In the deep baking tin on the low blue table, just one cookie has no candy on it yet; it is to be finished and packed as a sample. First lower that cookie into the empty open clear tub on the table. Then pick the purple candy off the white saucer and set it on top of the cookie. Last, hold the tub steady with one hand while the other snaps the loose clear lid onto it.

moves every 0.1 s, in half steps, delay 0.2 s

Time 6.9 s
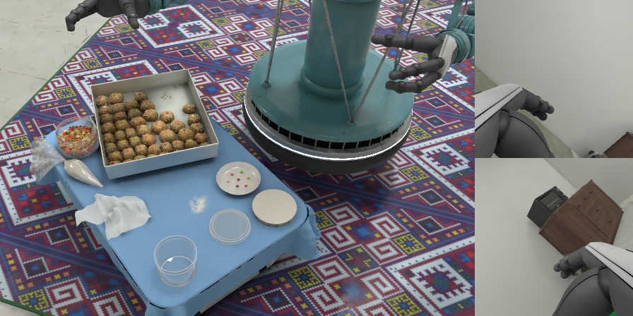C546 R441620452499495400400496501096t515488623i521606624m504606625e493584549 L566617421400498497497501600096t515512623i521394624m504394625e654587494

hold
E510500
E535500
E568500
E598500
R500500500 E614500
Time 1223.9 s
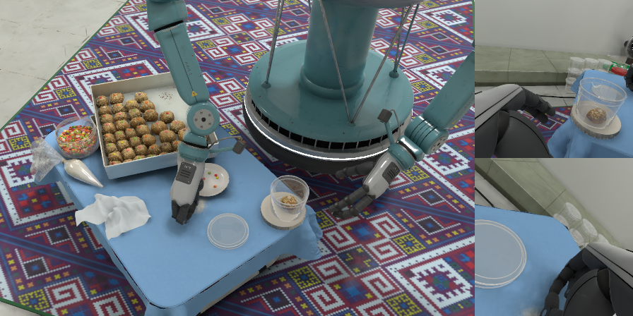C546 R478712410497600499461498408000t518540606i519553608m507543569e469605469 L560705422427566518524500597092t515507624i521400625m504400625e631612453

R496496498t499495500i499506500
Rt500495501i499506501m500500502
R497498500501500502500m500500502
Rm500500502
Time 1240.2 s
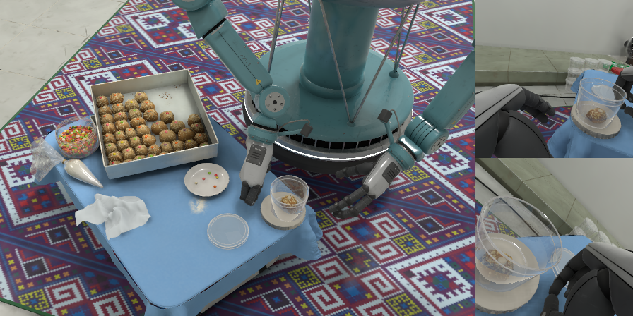C546 R515710421497600498461497408000t518537606i519553608m507543569e483611474 L560705422427566518524500597092t515507624i521400625m504400625e631612453

hold
hold
R500500500
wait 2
R502500499
R503500498
R506502495
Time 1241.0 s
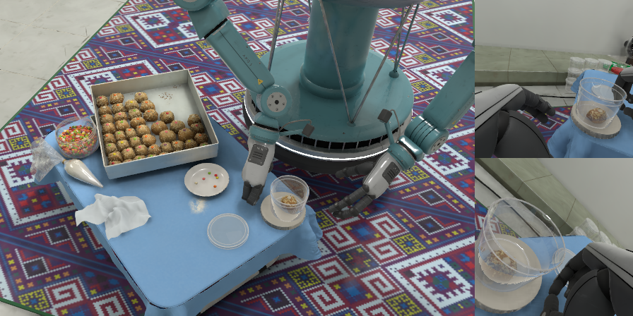C546 R515710421497600498461497408000t518537606i519553608m507543569e484611474 L560705422427566518524500597092t515507624i521400625m504400625e631612453

R508502494500500497500
R510502493
R510502493499500498500
R512502493499500498500
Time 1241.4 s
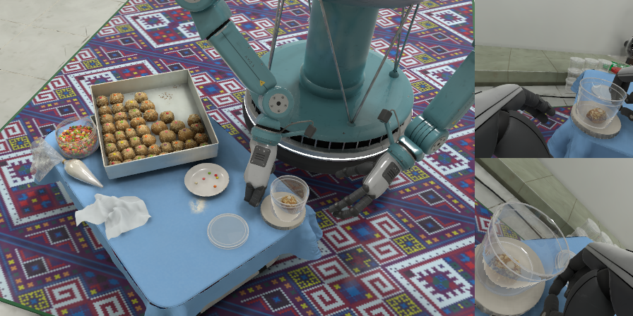C546 R517710420498600498461498408000t518537606i519553608m507543569e485611473 L560705422427566518524500597092t515507624i521400625m504400625e631612453

R511500495
R508500494499500498500
hold
R502504499
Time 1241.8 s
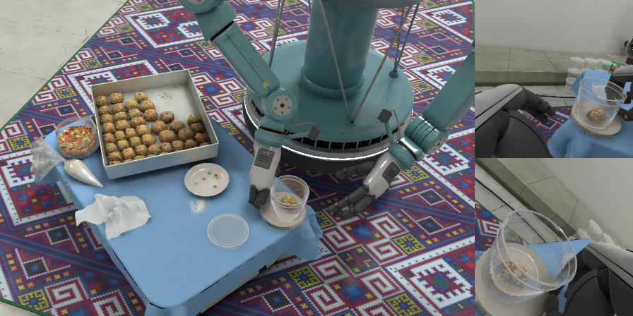C546 R519711419499600498461498408000t518537606i519553608m507543569e487611472 L560705422427566518524500597092t515507624i521400625m504400625e631612453

R500506500
hold
hold
hold
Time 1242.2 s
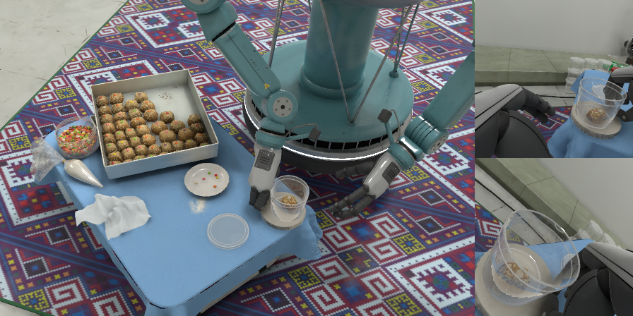C546 R519711418499600497461497408000t518537606i519553608m507543569e488611472 L560705422427566518524500597092t515507624i521400625m504400625e631612453

R502504499
R502506499
hold
R500502500
hold
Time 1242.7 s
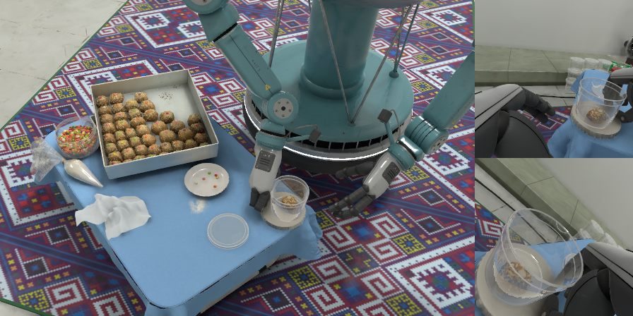C546 R519712418499600497461497408000t518537606i519553608m507543569e489611472 L560705422427566518524500597092t515507624i521400625m504400625e631612453

hold
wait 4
R498502501
hold
hold
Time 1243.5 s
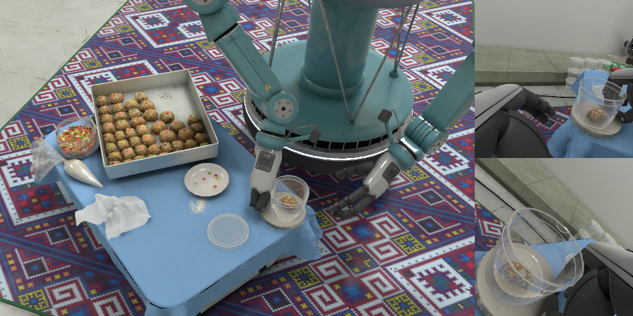C546 R519712418499600497461497408000t518537606i519553608m507543569e490611472 L560705422427566518524500597092t515507624i521400625m504400625e631612453

hold
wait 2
Rt500501500i500499499
Rt500499500i500499500
Ri500501500
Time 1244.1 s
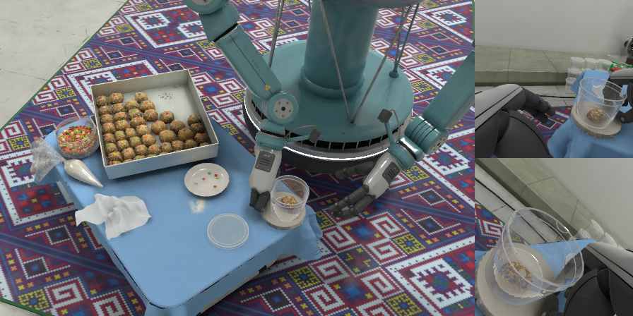C546 R519712418499600497461497408000t518537606i519553608m507543569e490611472 L560705422427566518524500597092t515507624i521400625m504400625e631612453

Rt500498500i500502500
Rt500497500i500503500
Rt500497500i499504500
Rt500497501
